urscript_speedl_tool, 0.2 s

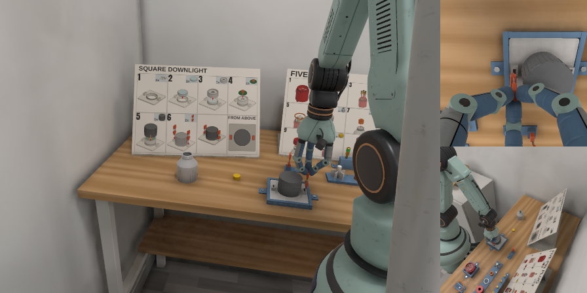R 255 414 743, 0 100 0, -78 0 62, 3, tips 0 -8 146, 9 6 146, -8 5 146. Base. Camera 497, 2 43 90, 100 -5 0

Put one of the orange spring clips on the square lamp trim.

speedl(in_tool([0.010, 0.002, 0.008, 0.00, 0.00, 0.00]), a=5)
rq_move(255)
set_thumb([0.000, 0.000, 0.000])
set_index([0.000, 0.000, 0.000])
set_middle([0.000, 0.000, 0.000])
set_base([0.000, 0.000, 0.00])
